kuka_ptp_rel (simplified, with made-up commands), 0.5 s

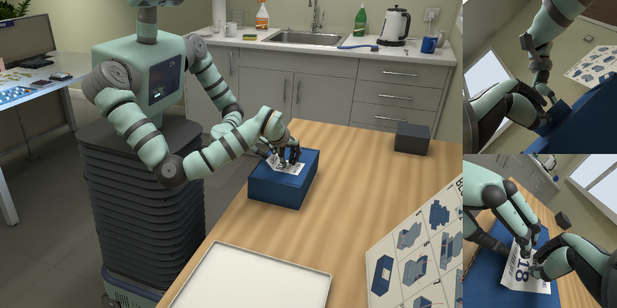R joints 53 20 -25 90 81 -93 11, 549 -20 92, 3 6 -100, 47 88 7, 16, tips 13 26 104, 18 54 106, 4 54 106. L joints 36 20 -63 109 -40 -80 105, 496 -21 114, 87 -14 -47, -47 7 -88, 15, tips 13 -22 104, 18 -50 105, 3 -49 105. Torso joints 209. Base. Camera 793 -990 658, -36 80 -48, 91 41 -1

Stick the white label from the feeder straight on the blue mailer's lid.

R: PTP_REL {A1 0.03, A2 -0.02, A3 0.01, A4 -0.11, A5 0.01, A6 0.03, A7 -0.07}
R: GRIP(19.7)
R: SET_thumb({thumb_x -0.4, thumb_y -1.0, thumb_z 0.4})
L: PTP_REL {A1 0.35, A2 -0.07, A3 0.44, A4 0.18, A5 0.59, A6 0.15, A7 -0.62}
L: GRIP(43.3)
L: SET_thumb({thumb_x 0.7, thumb_y 9.9, thumb_z -0.9})
L: SET_index({index_x 0.0, index_y -5.0, index_z -0.1})
L: SET_middle({middle_x 0.0, middle_y -6.2, middle_z -0.1})
